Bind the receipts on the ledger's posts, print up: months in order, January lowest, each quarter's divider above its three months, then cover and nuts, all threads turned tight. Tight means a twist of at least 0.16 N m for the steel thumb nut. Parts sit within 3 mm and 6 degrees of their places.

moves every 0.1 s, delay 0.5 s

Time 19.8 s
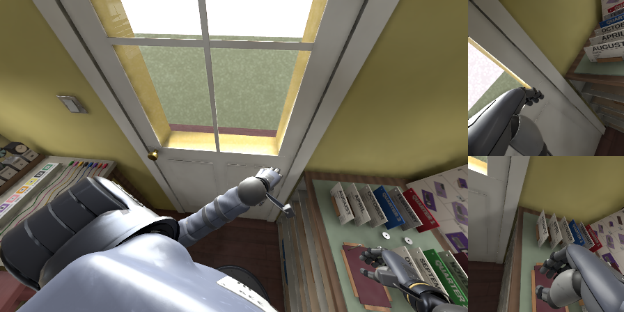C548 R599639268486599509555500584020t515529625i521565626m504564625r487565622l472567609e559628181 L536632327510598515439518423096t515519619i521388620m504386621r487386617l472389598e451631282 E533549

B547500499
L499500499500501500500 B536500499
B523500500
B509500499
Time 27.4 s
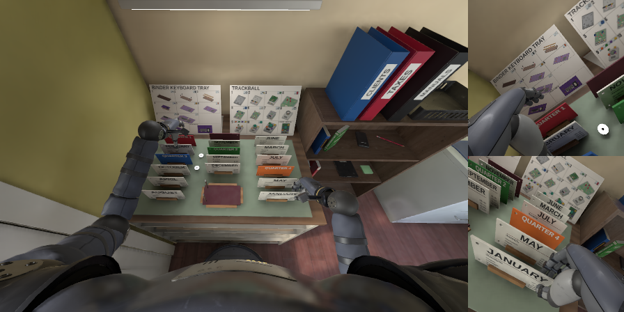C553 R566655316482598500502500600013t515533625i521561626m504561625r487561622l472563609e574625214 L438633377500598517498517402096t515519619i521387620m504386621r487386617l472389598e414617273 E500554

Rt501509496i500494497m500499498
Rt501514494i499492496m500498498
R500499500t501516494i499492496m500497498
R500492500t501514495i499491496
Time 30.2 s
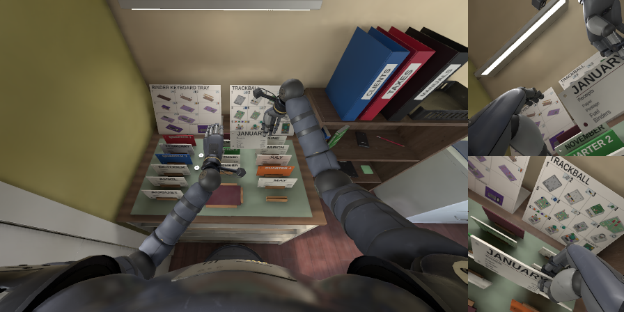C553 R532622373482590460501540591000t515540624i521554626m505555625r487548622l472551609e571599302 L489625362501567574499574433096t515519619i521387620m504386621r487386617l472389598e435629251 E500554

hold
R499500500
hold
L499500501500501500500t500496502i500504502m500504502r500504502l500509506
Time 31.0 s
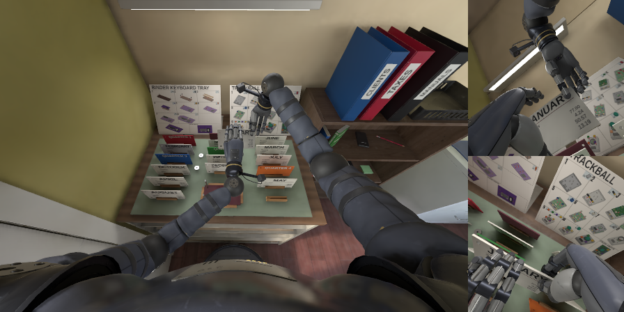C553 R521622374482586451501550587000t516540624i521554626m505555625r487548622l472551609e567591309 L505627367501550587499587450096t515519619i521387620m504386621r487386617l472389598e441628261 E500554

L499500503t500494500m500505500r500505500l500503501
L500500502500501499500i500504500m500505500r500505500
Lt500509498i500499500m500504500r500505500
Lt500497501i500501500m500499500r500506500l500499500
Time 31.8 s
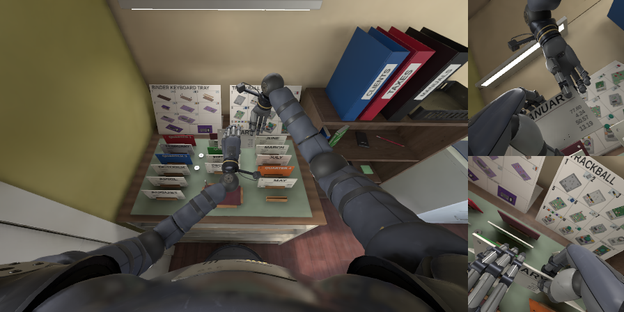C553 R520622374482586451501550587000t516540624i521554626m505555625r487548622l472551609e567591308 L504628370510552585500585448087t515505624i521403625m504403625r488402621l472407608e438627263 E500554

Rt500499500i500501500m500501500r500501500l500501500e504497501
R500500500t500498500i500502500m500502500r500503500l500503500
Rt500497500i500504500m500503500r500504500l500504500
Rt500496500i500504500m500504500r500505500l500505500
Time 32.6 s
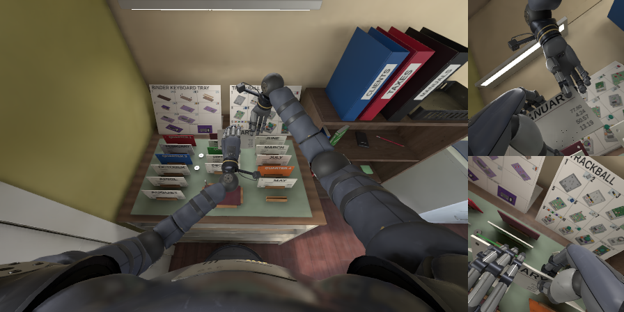C553 R520622374482586451501550587003t515538624i522556626m505556625r487549622l472552609e568591309 L504628370510552585500585448086t515505624i521404625m504404625r487405621l472407608e438627263 E500554

hold
hold
R501498501e504495503
R502492504e507488506
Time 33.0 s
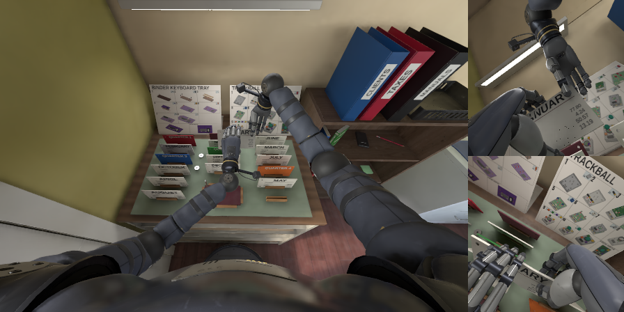C553 R520622374482586451501550587017t515531624i521563626m504563625r487558621l472562609e568591309 L504628370510552585501585448086t515505624i521404625m504404625r487405621l472407608e438627263 E500554

R505486507e508485507 L500500499
R513486505505500499500e516492501 L498501496497500500500
R522490500511500497500 L496502493494499501500
R527501492515500496500 L494503487490499501500t499496501
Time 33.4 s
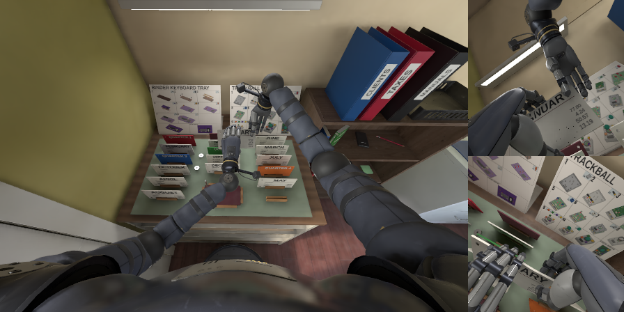C553 R521622374482586451501550587020t516529624i521564626m504564625r487565622l472566609e568591309 L504628370510552585501585448086t515505624i521404625m504404625r487405621l472407608e438627263 E500554

R529511485517499496500 L492505481485500502500
R529517481518499496500 L491506478483500502500
R528518481518499495500e536524462 L490507478482500502500
R527518482517499495500e533521460 L489508479482499502500
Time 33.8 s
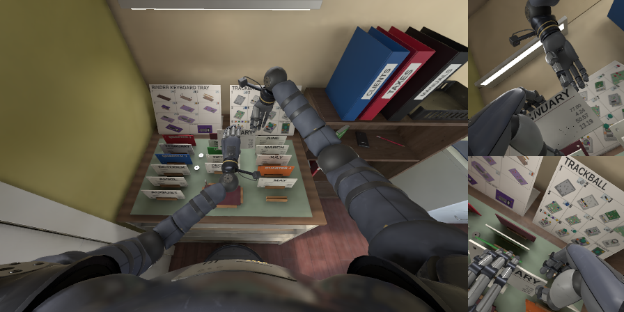C554 R524617376483587454502547588020t516529624i521564626m504564625r487565622l472567609e573586310 L504629369510553584501584446086t515505624i521404625m504404625r487405621l472407608e438627262 E500554

R527517482517499495500 L490508480482499502500e487498505
R528517482517500495500 L490508480482500502500e483495512
R526517483516500496500 L490508480481500502500e488496509
R519513488512499497500 L490508479481500502500e495498504
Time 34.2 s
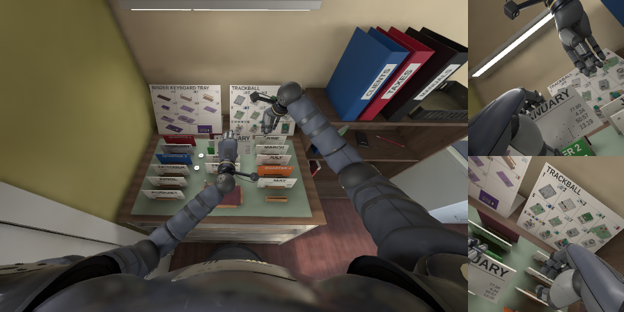C553 R536621372489597478503523597020t516529624i521564626m504564625r487565622l472567609e588595299 L501631362508569571499572430086t515505624i521404625m504404625r487405621l472407608e436628257 E500554

R512508492508499498500 L490508479482500502500
R506504496 L490508480482499502500
L489510479482499502500
L490514476484500502500
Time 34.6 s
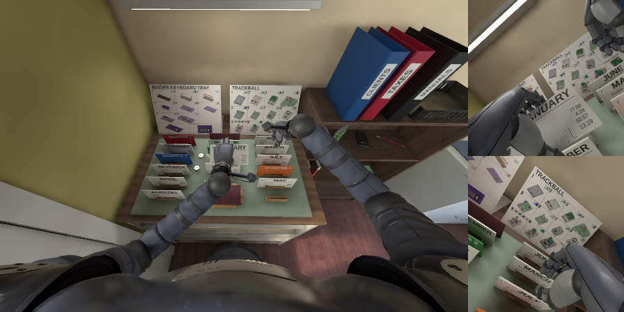C553 R549629364497600504503496600020t516529624i521564626m504564625r487565622l472567609e603602281 L496636352505586550498550414086t515505624i521404625m504404625r487405621l472406608e430627258 E500554

L492518474486500501500
L495517479491500501500e500503485
L498514485e501503484
L500508493
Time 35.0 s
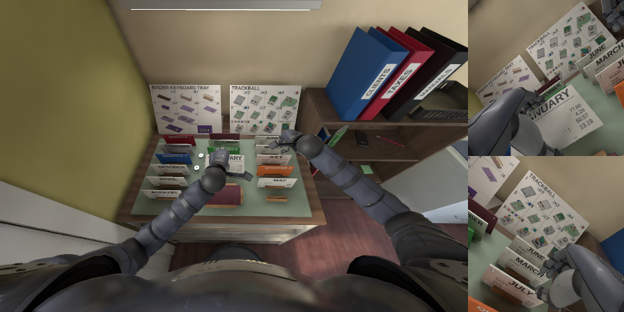C553 R555633361500598517502483598020t516529624i521564626m504564625r487565622l472567609e610603271 L491640342502597524497524403086t515505624i521404625m504404625r487405621l472406608e429627259 E500554

L500502498
hold
hold
L499501490500500497500
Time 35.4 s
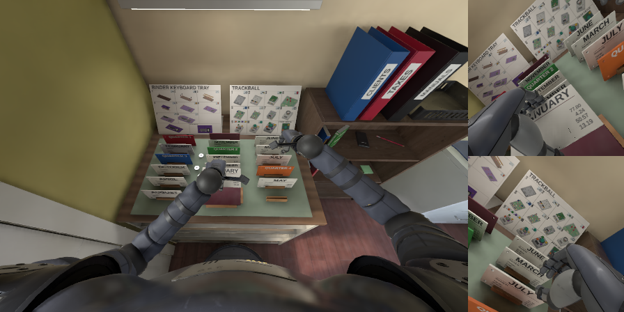C553 R555633361500599517502483599020t516529624i521564626m504564625r487565622l472567609e610603271 L488647330500600504497504400086t515505624i521404625m504404625r487405621l472406608e429628255 E500554

L499502481499500494500
L499504484499500495500
L499504493
L499506498
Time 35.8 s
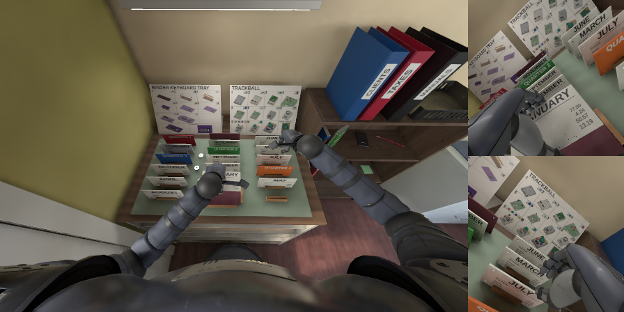C553 R555633361500599517502483599020t516529624i521564626m504564625r487565622l472567609e610603271 L488649328500600504497504400086t515505624i521404625m504404625r487405621l472406608e428628252 E500554

L500507500
L500508500
L500508500
hold
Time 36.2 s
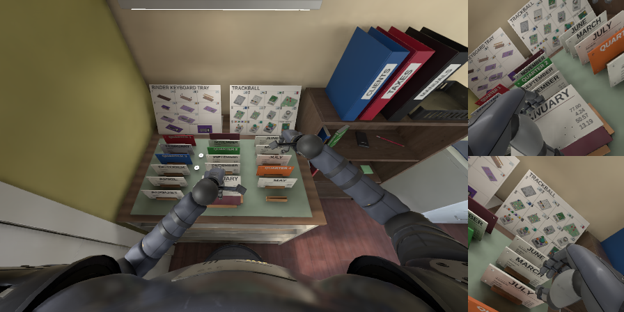C553 R555633361500599517502483599020t516529624i521564626m504564625r487565622l472567609e610603271 L488650323506600503497503400086t515505624i521404625m504404625r487405621l472406608e426628247 E500554

hold
hold
Rt499491500i500508499m500509500r500508500l500509500 L500502500
Rt499483500i500517499m500515500r500514500l500513500 L500504500
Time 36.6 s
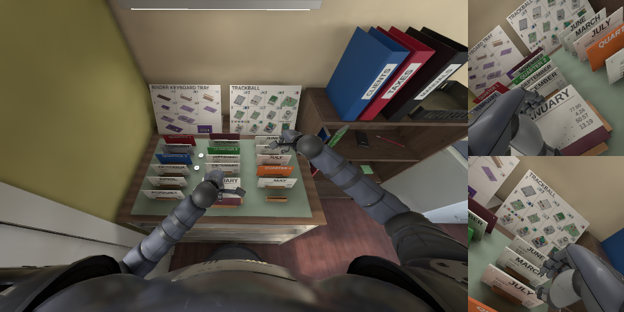C553 R555633361500599517502483599020t516529624i521564626m504564625r487565622l472567609e610603270 L487653322506600503497503400086t515505624i521404625m504404625r487405621l472406608e425628245 E500554

Rt500476501i500524500m500521501r500521500l499520500 L500510500
Rt500474500i499526500m500524500r500525500l500521497 L500517500
Rt501477500i499522500m500524501r500524500l501519494 L499523500
Rt500476494i500524494m500522497r501519498l501519490 L500527500
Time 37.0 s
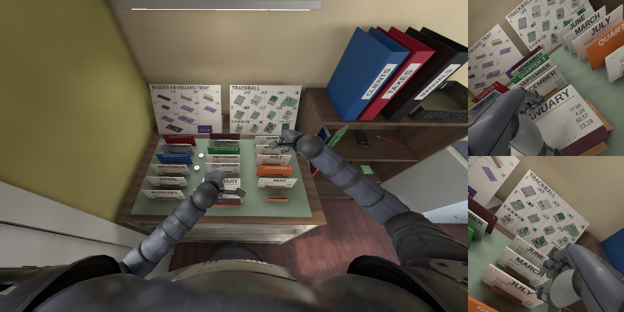C553 R555633361500599517502483599020t516529624i521564626m504564625r487565622l472567609e610603271 L488654322506600503497503400086t515505624i521404625m504404625r487405621l472406608e425628245 E500554

Rt500483494m500519495r500517496l500516491 L500525500
Ri500509496r500512496 L500519499e496499498
Rt500496498 L500510499e496499500
L500503500e498500500
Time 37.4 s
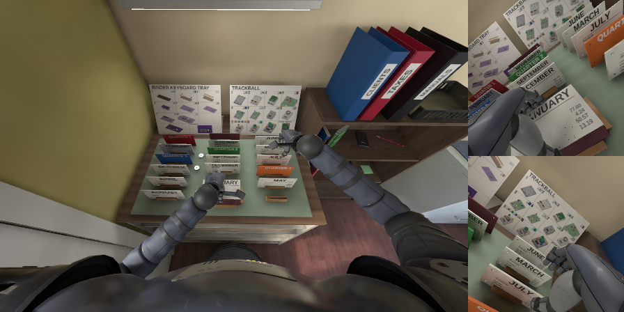C553 R555633361500599517502483599067t515506625i521589626m504586626r487587622l471589609e610603271 L488658323506600503497503400086t515505624i521404625m504404625r487405621l472406608e425628243 E500554

L500503500500501500500e499500499
hold
hold
L499504499t500497500
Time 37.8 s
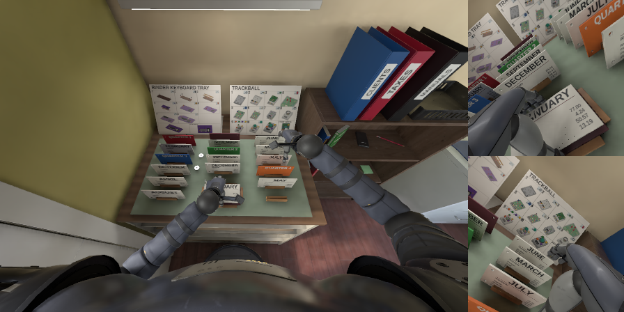C553 R555633361500599517502483599096t515482619i521612620m504612622r488611619l473605601e610603271 L488669323506600503497503400086t515505624i521404625m504404625r487405621l472406608e424628242 E500554

L499503499t500499500i500501500r500501500
L499496499t500501500i500499500m500499500r500499500l500499500
L500485500t500502500i500497500m500498500r500497500l500498499
L500468500t500503500i500496500m500496500r500496500l500497499
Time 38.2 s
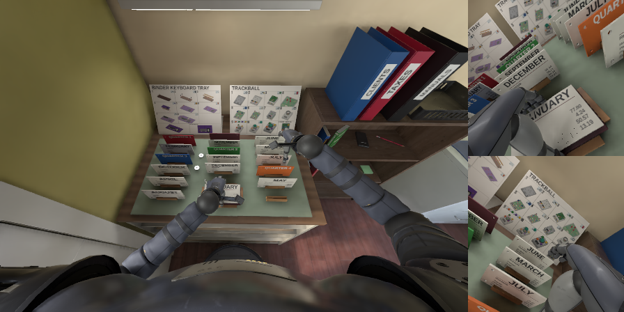C553 R555633361500599517502483599096t515481619i521613620m504614621r487613618l473606601e610603271 L488669323506600503496503400087t515506624i521404625m504404625r487405621l472406608e424628242 E500554

L500454500t500504500i500495500m500495500r500496500l500495498
L499449502t500510496i500489496m500487497r500488498l500489494
L495451506t500510495i500488495m500487496r500485496l499485491e504499521
L483465518501499501500e494496523
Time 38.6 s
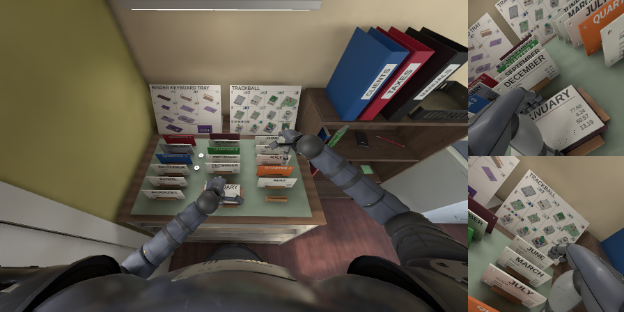C553 R555633361500599517502483599096t515481619i521613620m504614621r487613618l473607601e610603271 L487669323506600503496503400088t515507624i521404625m504403625r487405621l472406608e424628242 E500554

L472480531502499501500t500503498l499491494
Rl499504497 L465489537503500501500
L463493538503500501500
L464494538503499501500
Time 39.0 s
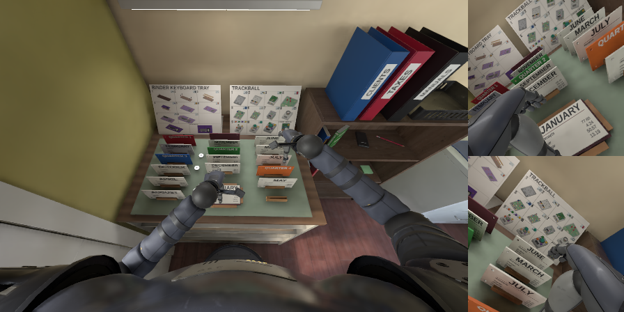C553 R555633361500599517502483599096t515481619i521613620m504614621r487613618l473607601e610603271 L487651323507600503496503400096t515512623i521396625m504397625r487398621l473402605e425628246 E500554

L465493538503499501500
Rl499504497 L465493538504499501500
L464494538504499501500
L464494538503500502500
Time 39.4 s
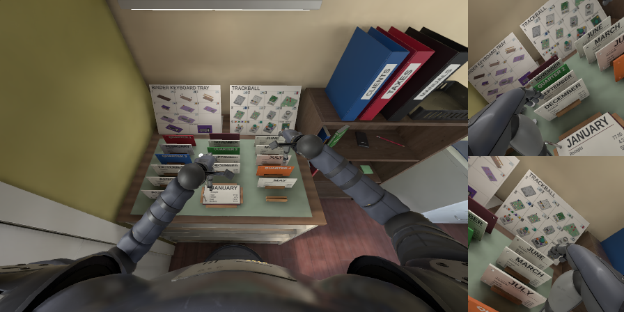C553 R555633361500599517502483599096t515481619i521613620m504614621r487613618l473607600e610603270 L477640334505600506496506400096t515519619i521387620m504387621r487386617l472391599e420625255 E500554

L464494538503500502500
L466494537503499501500
L469494534503499501500
L476495525503499501500
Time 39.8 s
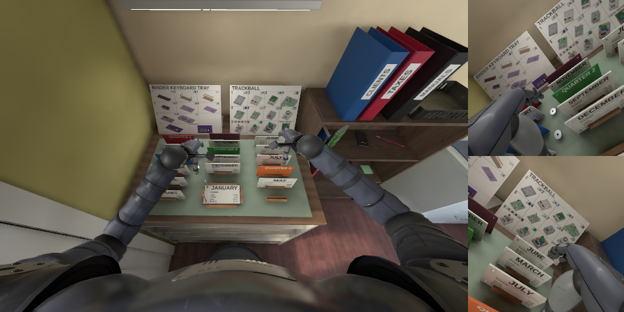C553 R555633361500599517502483599096t515481619i521613620m504614621r487613618l472608599e610603271 L461637352504599510497511401096t515519619i521387620m504387621r487386617l472391599e412621262 E500554

L484497516
L492498507
hold
hold
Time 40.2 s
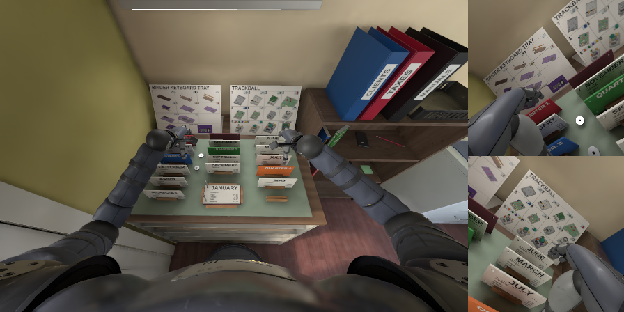C553 R555633361500599517502483599096t515481619i521613620m504614621r487613618l472610598e610603271 L445635369502599514498514401096t515519619i521387620m504387621r487386617l472390599e407615270 E500554

L501500500
L500501500t500497502i500505503m500504502r500503502l500508505
L494502501t500490505i500512505m500512504r500511504l500514508
L486504503498500500500t500489505i500513505
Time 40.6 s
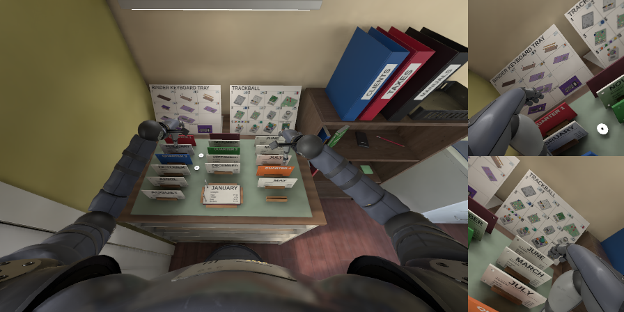C553 R555633361500599517502483599096t515481619i521613620m504614621r487613618l472610598e610603271 L438633377501599517498517401096t515519619i521387620m504387621r487386617l472390599e406612274 E500554

L474508505495500499500t500490504i500511503m500510502r500510502l500510504
L464510507494500499500t500491502i500509501m500511501r500511501l500512502
L458512509493500499500t500493500i500511500m500512500r500513500l500513501
L456514509493500499500t500491500i500510500m500512500r500513500l499510500
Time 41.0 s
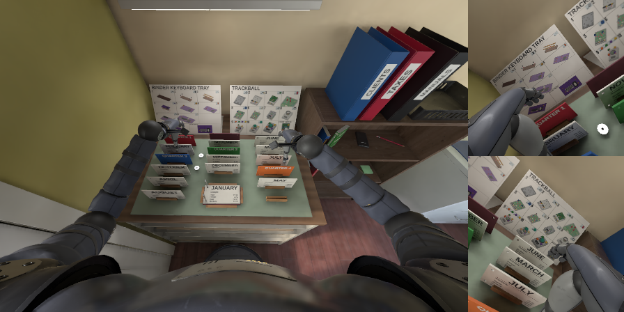C553 R555633361500599517502483599096t515481619i521613620m504614621r487613618l472610598e610603271 L438633377501599517498517401096t515519619i521388621m504388622r487387618l472392600e406612274 E500554

L460517508494500499500t500491500i500510500m500512500r500512500l499510500
L467522506495500499500t500489500i500510500m500512500r500513500l500511500
L480527503497500499500t500490500i500510500m500512500r500512500l500511500
L492530501t500491500i500511500m500512500r500512500l500505500
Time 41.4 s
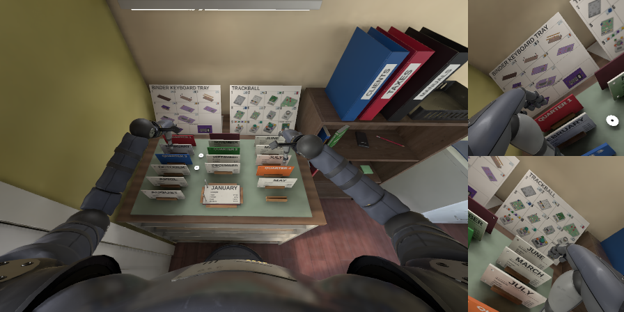C553 R555633361500599517502483599096t515481619i521613620m504614621r487613618l472610598e610603271 L427636379501599511498511401089t515506625i521403626m504402625r487401621l473412609e402609275 E500554

L499526500t500490500i500512500m500512500r500512500l500503500
L501517500t500490500i500513500m500507500r500510500
L501508500t500489500i500507500m500506500r500505500
Lt500488500i500504500r500503500
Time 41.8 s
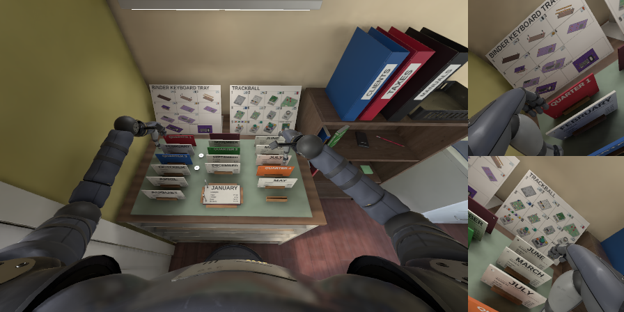C553 R555633361500599517502483599096t515481619i521613620m504614621r487613618l472610598e610603271 L410644382503600501498501400062t515495625i521417626m504418626r487417621l472427610e398605279 E500554

L500500499t500495499i500504499m500504499r500501500
Lt500497500i500501500m500501500
Lt500495500i500506500m500504500r500504500l500505500
Lt500495500i500505500m500505500r500505500l500506500
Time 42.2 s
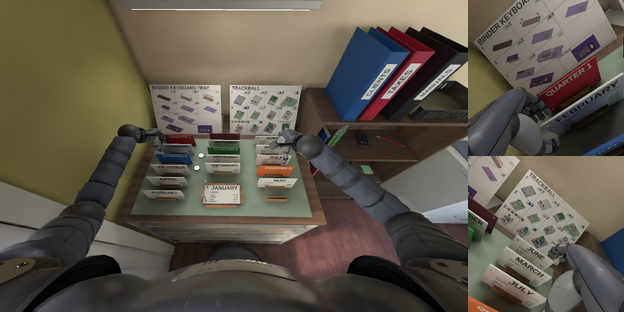C553 R555633361500599517502483599096t515481619i521613620m504614621r487613618l472610598e610603271 L408655383504600500498500400036t515482625i521431626m504432626r487433621l472433609e400606279 E500554

Lt500494500i500507500m500505500r500505500l500506500
Lt500494500i500507500m500505500r500505500l500506500
Lt500495500i500506500m500505500r500505500l500506500
Lt500494500i500506500m500505500r500505500l500506500
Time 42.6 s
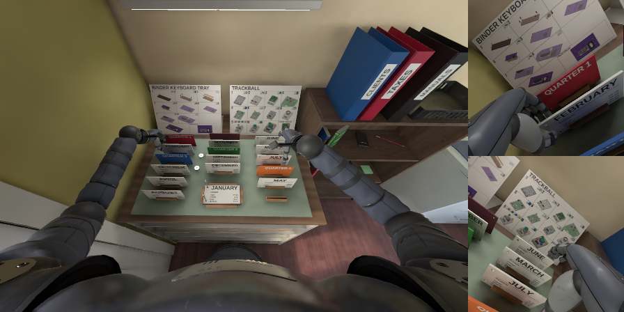C553 R555633361500599517502483599096t515481619i521613620m504614621r487613618l472610598e610603271 L408656382504600500498500400022t515473624i521437625m504436625r487435621l472433609e401606279 E500554

Lt500494500m500505500r500505500l500504500
Lt500498499i500503499m500501500r500507500l500505500
Lt500493497i500506498m500501499r500507500l501504500
Lt501488495i499508497m500502498
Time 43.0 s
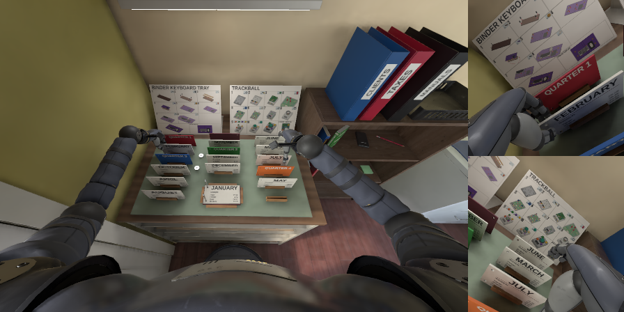C553 R555633361500599517502483599096t515481619i521613620m504614621r487613618l472610598e610603271 L408656382504600500498500400009t515467625i521443626m504441625r487441622l472440610e401606279 E500554

L500499500t501485494i499509496
L500491500t501487495m500503498
R499500500501500500500 L500480500t501487495i499510496m500504498r500501500l500501500
R494499499503500500500 L500465500i499511496
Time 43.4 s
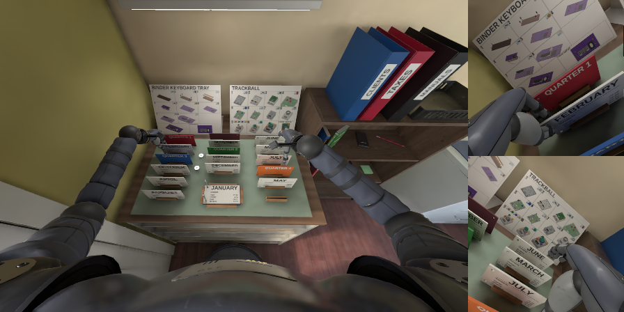C553 R555633361500599517502483599096t515481619i521613620m504614621r487613618l472610598e610603271 L408656383504600500498500400002t515463625i521447626m504446626r487448622l472447610e401606279 E500554

R486497498506500500500 L501453500499500500500
R474495497510500500500 L505447500
R464495496514500500500 L512450499497500500500
R459494495517500500500 L529465497494500500500
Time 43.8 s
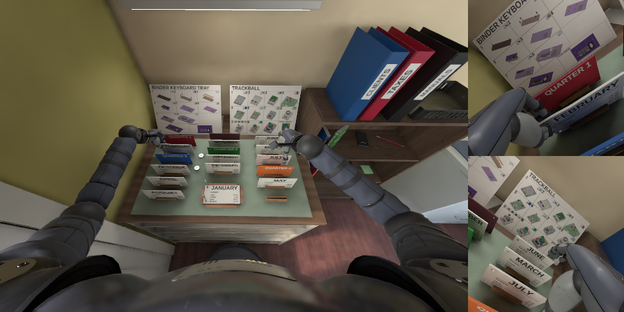C553 R555633361500599517502483599096t515481619i521613620m504614621r487613618l472610598e610603270 L408654382504600500498500400000t515461624i521447626m504446625r487453622l473450610e400606278 E500554

R458493495518500499500 L546482495491500500500
R459494495518500499500e470521494 L554492495489501500500e520497523
R459495496518500500500e470519494 L556494495489501500500
R459495496518500500500e468517493 L555495495489500500500
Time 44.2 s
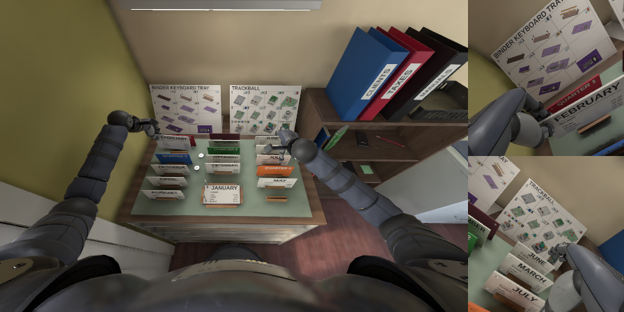C553 R548632361500597526502474597096t515481619i521613620m504614621r487613618l472610598e606606270 L409636382503600500499500400000t515462624i521448626m503446625r487453622l473451610e396602280 E500554

R458494495518500500500e467515494 L555495495489500500500
R458494495518500500500e467513496 L555495495489500500500
R459494496518500499500e467511498 L555495494489500500500
R459495497518500499500e467508501 L554495494489500500500
